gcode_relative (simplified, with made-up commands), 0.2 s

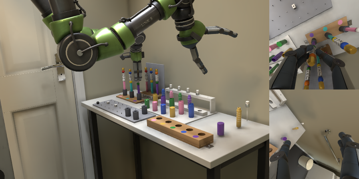R 578 -349 300, 78 -24 -58, 47 -39 79, 126, tips 0 -75 146, 12 74 147, -12 74 147. L 652 224 131, 0 0 -100, 49 87 0, 4, tips 0 12 146, 12 -10 147, -12 -9 147. Base. Camera -174 -952 416, 55 80 -24, 81 -58 -7

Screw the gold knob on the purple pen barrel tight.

T2 G91 G1 X1.6 Y1.0 Z0.2 A0.0 B0.1 C-2.9 S0.0
